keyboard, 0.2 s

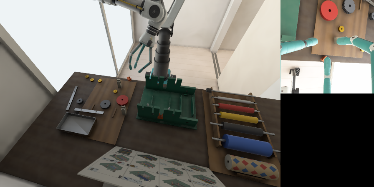R -47 489 588, -43 85 -31, -81 -22 54, 46, tips 0 -29 199, 25 15 200, -25 15 199. Base. Camera 644, -3 77 63, 100 4 0

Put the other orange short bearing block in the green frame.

> a5 f22 w19 i4 q12 j9
